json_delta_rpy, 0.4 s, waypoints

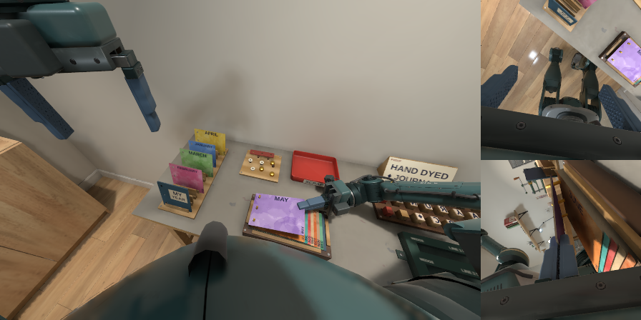R 306 -223 89, -3 98 -19, -9 -19 -98, 1. L 321 145 400, 0 0 -100, 0 -100 0, 110. Base. Head -8 47. Camera 109 -11 528, 68 -10 -73, -14 -99 0

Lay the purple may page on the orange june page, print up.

{"right": {"position": {"x": -0.2, "y": 0.8, "z": -1.3}, "rotation": {"roll": -1.7, "pitch": 1.0, "yaw": 0.0}, "grip": 0.00}, "left": {"position": {"x": 0.0, "y": 0.1, "z": -0.1}}, "base": {"forward": 0.0, "left": 0.1, "turn_left": 0.0}}
